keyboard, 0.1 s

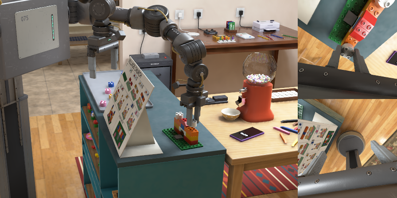R -144 441 1413, 0 100 0, -51 0 -86, 110. L 184 701 1586, -1 100 0, 74 0 67, 30. Base. Camera 803, 1 36 93, 100 -2 0

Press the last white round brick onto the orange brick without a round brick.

L> x30
